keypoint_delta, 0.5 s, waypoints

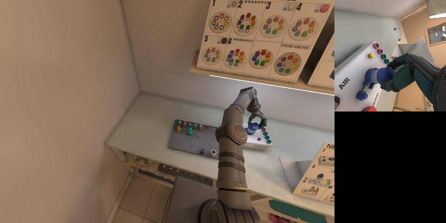R 514 603 415, -8 94 -33, 96 -2 -29, 36, tips 10 13 104, 20 62 105, 6 62 105. Base. Head 17 49. Camera 734, 0 75 66, 100 0 0

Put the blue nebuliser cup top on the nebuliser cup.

R494500501503500494519500506t500496500i500504500m500504500 B500500500
